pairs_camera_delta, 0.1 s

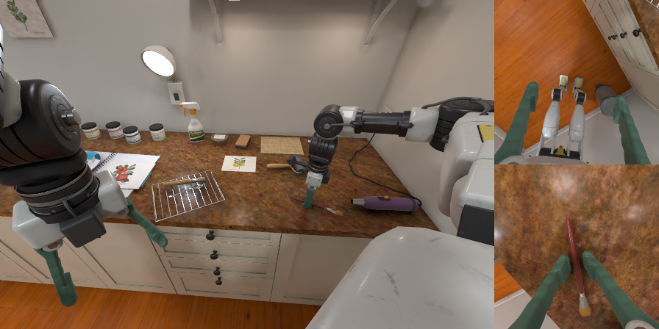R 235 140 780, 0 80 60, 41 -55 73, 22. L -212 162 337, 0 80 60, 75 -40 52, 124. Camera 596, 0 -80 -60

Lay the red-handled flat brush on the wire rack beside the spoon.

R: position x=+0 y=+3 z=+2 rotation rx=-0.1 ry=-0.1 rz=+0.1 | L: position x=+0 y=+0 z=+1 rotation rx=-0.1 ry=+0.0 rz=+0.0
